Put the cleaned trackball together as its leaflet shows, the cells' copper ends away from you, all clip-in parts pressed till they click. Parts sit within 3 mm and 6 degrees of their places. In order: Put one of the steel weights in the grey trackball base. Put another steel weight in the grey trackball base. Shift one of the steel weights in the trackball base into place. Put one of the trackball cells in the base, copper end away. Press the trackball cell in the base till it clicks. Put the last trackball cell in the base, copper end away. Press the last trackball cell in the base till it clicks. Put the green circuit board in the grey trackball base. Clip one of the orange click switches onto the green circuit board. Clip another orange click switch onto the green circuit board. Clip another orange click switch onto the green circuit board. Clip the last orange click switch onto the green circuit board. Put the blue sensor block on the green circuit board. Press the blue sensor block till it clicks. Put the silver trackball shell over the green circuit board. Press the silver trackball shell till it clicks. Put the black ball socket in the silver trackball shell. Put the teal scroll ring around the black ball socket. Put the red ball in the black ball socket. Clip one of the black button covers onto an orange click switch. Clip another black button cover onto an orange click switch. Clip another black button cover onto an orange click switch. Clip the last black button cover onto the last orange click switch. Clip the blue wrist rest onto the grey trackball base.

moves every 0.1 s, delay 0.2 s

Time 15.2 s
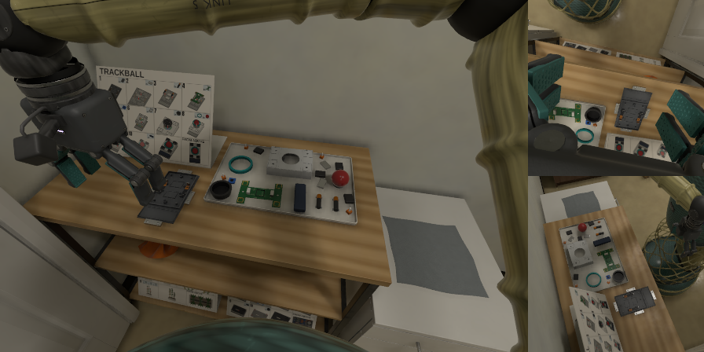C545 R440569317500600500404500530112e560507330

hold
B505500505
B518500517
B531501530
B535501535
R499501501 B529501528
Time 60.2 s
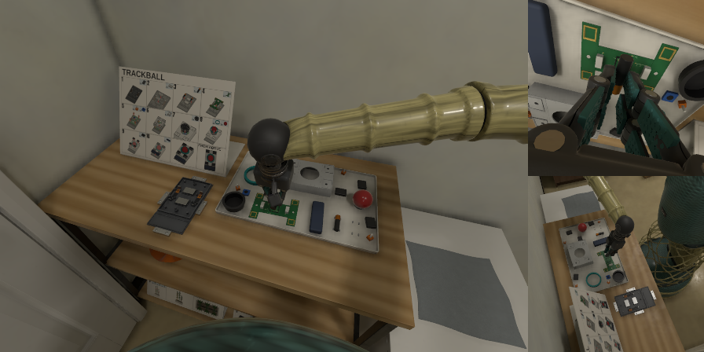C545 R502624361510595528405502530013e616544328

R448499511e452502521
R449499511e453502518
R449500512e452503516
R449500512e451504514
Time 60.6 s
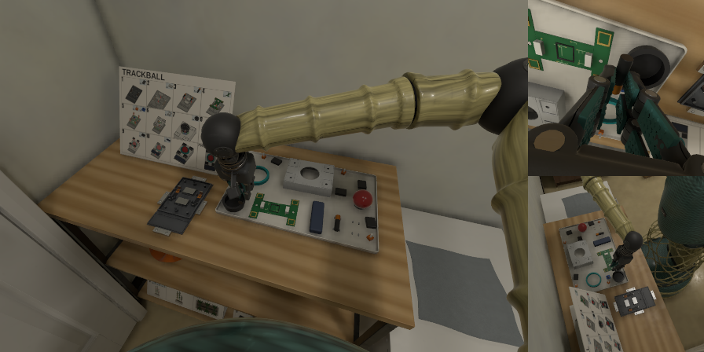C545 R480623366510595528405502530013e594544338

R449502511e451505512
R451504511e453507510
R458510509
R469515507
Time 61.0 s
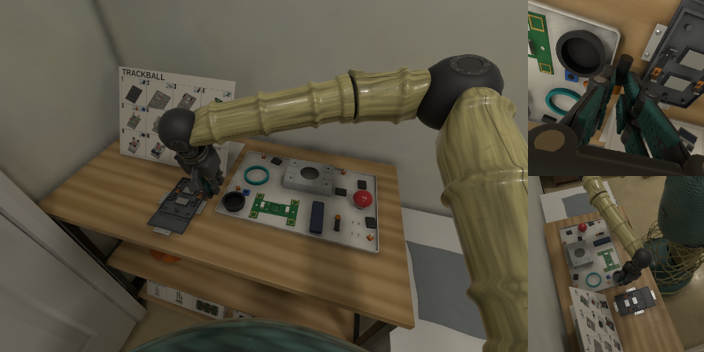C545 R455624372511596528405502530013e568546346

R483515505
R493512502
R499507500
R500503500
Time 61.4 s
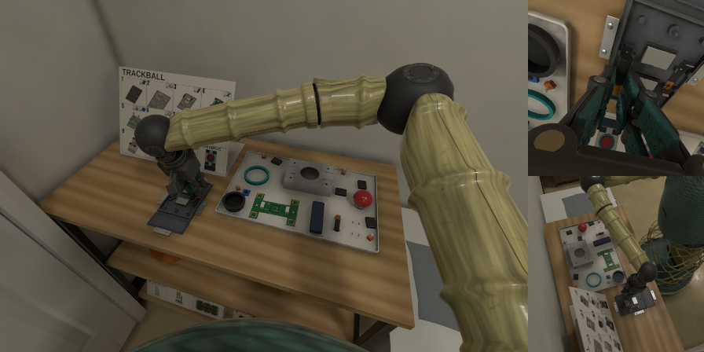C545 R446630374510595528405501530013e558550348

hold
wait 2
R501504500
R501508500
R501510500
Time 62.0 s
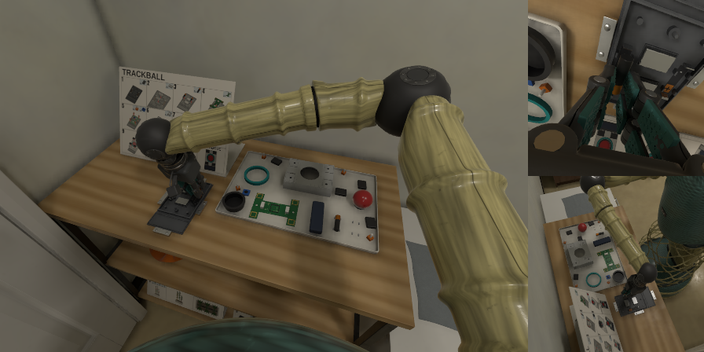C545 R446631374510595528405501530013e558550348

R500508500
hold
hold
hold
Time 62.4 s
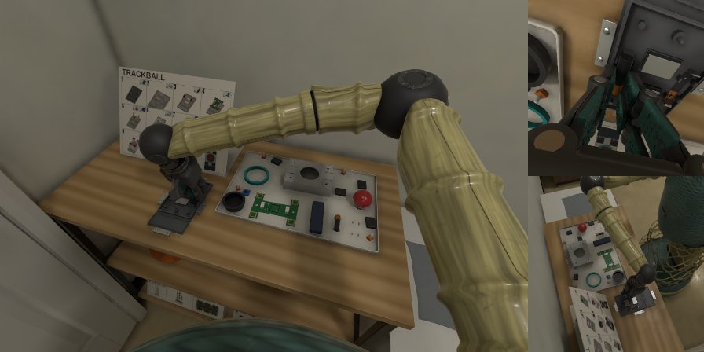C545 R446635374510595528405501530013e558552348

R500501500500500500510
R500501500500500500505
hold
hold
R500497499
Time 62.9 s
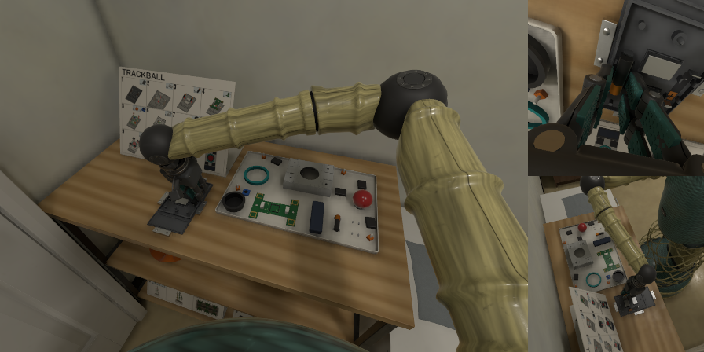C545 R446635374510595528405501530020e558552348

R500490499
R500488500
hold
R500499500497500501490
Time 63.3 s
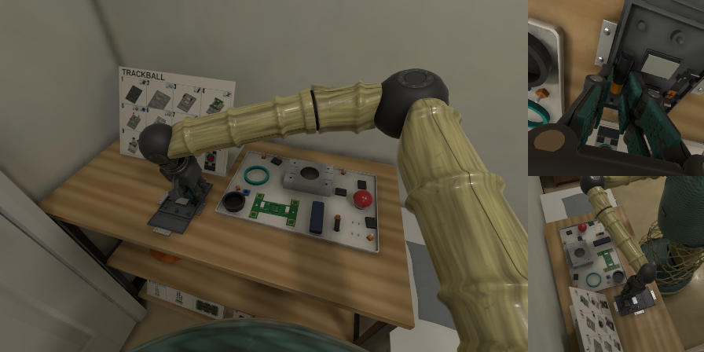C545 R447633374510595528405501530018e558551348

R499501498492500503500
R499501497488500504500
R499501496486500504500
R499501497486500504500
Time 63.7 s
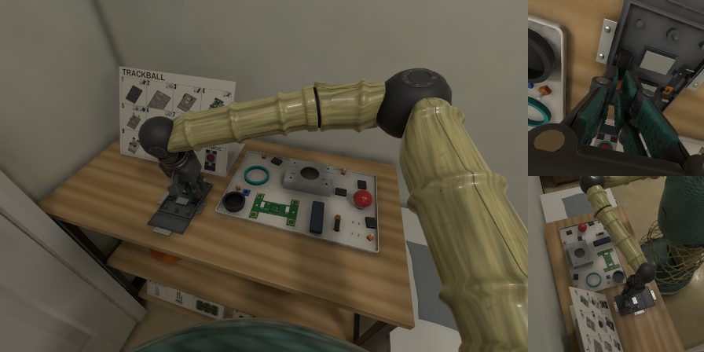C545 R446632373507597521405501530006e560554348

R499502497488500504500
R499504497491500503500
R500507498
R500510499e501511501
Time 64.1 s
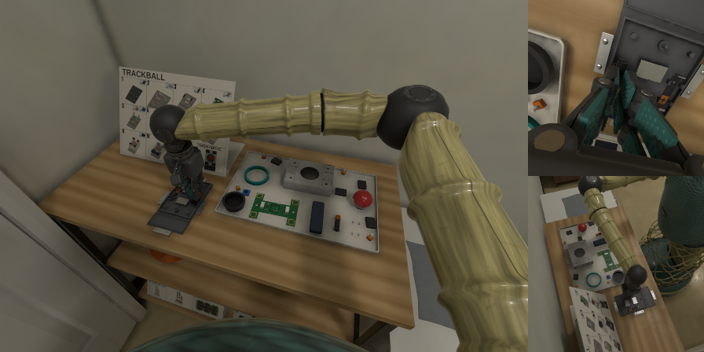C545 R446632372501600503405501530006e563561349

R500510500
R500509500
R500506500500500500497
R500503500
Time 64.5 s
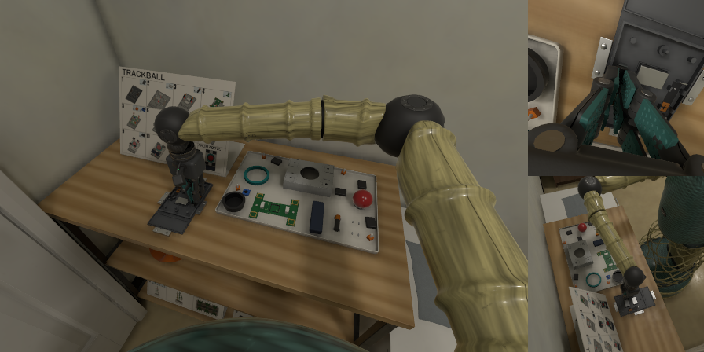C545 R446636372501600500405500530007e563564349

R500501500
R500501500500500500508
R500500500
hold
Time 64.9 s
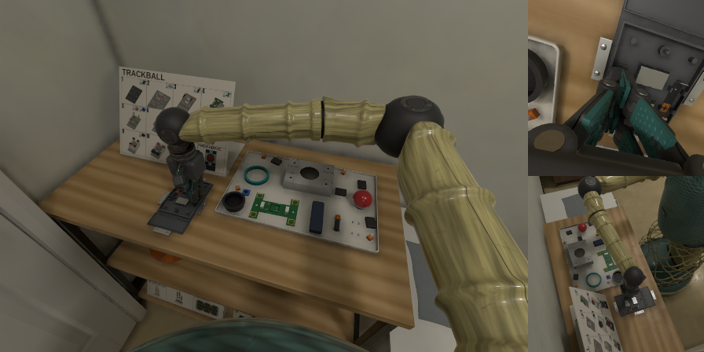C545 R446635372500600500405500530000e563564349

hold
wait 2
R500498500
R501496500
R505491499
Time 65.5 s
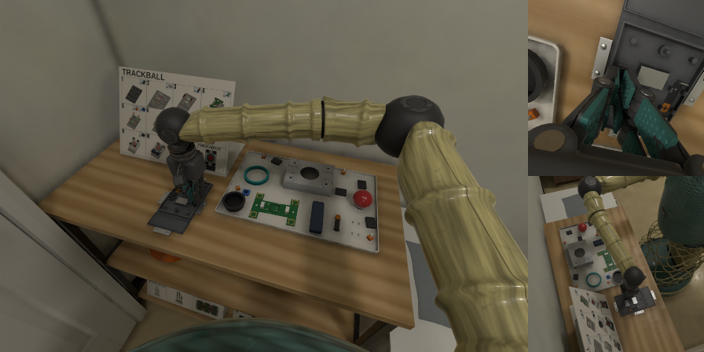C545 R446635372500600500405500530006e563564349

R510486498500500500528
R525484495501500500500
R539486492502500500500
R549491491503500499500
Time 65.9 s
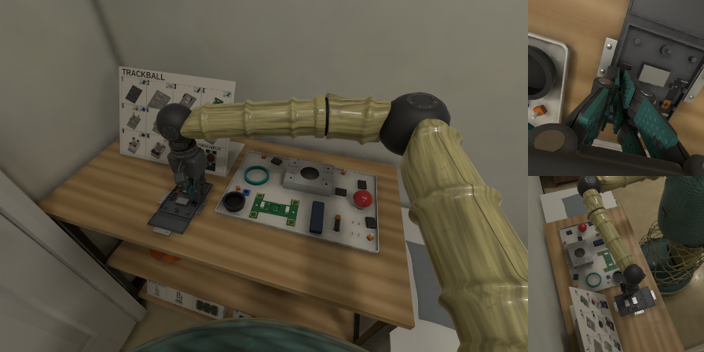C545 R449631371500600500405500530009e569560348

R552496490503500498500
R553498490504500498500e550493485
R553499490505500498500e549494483
R554499490505500498500e547494481
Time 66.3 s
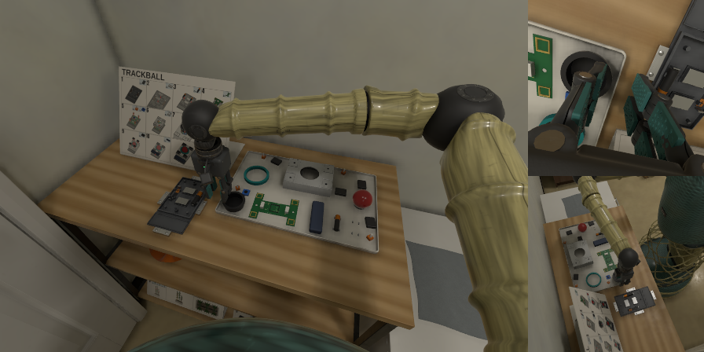C545 R470628367502600506404500530034e590556342

R553499490505500498500
R553499490505501498500
R553499489504501497500
R553498489504500497500e545495472
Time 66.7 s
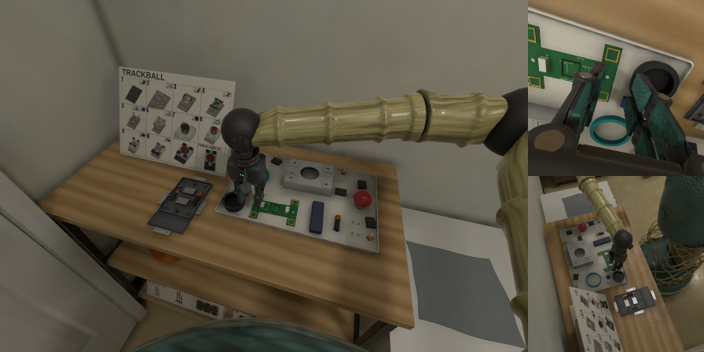C545 R490627363503599513404499530034e606554336

R553498490505500498500e547498468
R553499490505500498500e545498466
R553499490505500497500e544499464
R552499490504500497500
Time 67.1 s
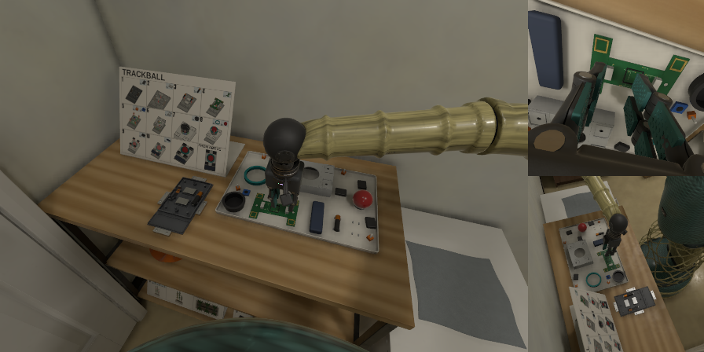C545 R515626358506597521405499530034e631551319

R552500490504500498500
R546500491503500499500
R537502493502501499500e530506467
R525504495
